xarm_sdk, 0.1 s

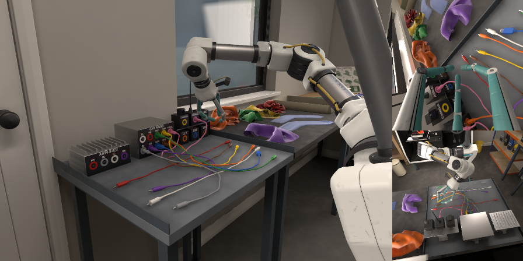R 718 -319 127, 16 -65 -74, -18 72 -67, 21, tips 0 -17 200, 15 9 199, -15 9 199. Base. Camera 88 523 357, 64 -72 -26, -75 -66 0
arm.set_servo_cartesian([717.6, -319.3, 127.1, -137.7, 0.0, -166.0])
arm.set_gripper_position(102)
arm.move_thumb(0.0, -16.5, 199.8)
arm.move_index(14.7, 8.9, 199.1)
arm.move_middle(-14.7, 8.7, 199.4)
base.move(0.0, 0.0, 0.0)

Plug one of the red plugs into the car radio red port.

arm.set_servo_cartesian([717.0, -344.6, 105.0, -142.1, 0.2, -176.3])
arm.move_thumb(0.0, -17.2, 199.4)
arm.move_index(15.2, 9.1, 199.3)
arm.move_middle(-14.6, 8.7, 199.4)
